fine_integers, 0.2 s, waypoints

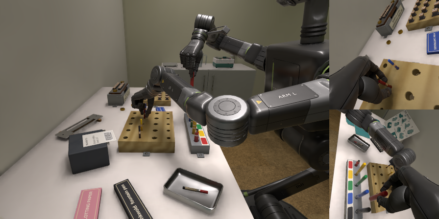R 411 -131 240, 0 0 -100, 57 82 0, 2, tips 15 35 124, 16 59 126, 7 45 63, -10 43 56, -22 42 51. L 615 -105 71, 7 -6 -100, -74 66 -10, 5, tips 15 -32 125, 15 -61 126, 7 -43 74, -10 -40 66, -21 -39 60. Base. Camera 522 641 402, 1 -92 -39, -100 -1 1
41058,-13132,24026,9323,29980,26,199,1549,3493,12415,1568,5861,12551,675,4525,6292,-1029,4260,5606,-2189,4212,5114,61472,-10468,7132,-12671,28265,-1344,494,1476,-3235,12471,1533,-6150,12568,669,-4309,7420,-957,-4045,6618,-2116,-3918,5951,0,0,0

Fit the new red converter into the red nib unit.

41069,-13141,24020,9323,29955,48,0,1598,4520,12115,1678,4926,12217,671,4528,6309,-1049,4289,5582,-2122,4122,5083,61478,-10461,7178,-12675,28261,-1335,0,1476,-3835,12470,1633,-5550,12568,666,-4311,7432,-959,-4050,6618,-2111,-3947,5930,17,-2,1
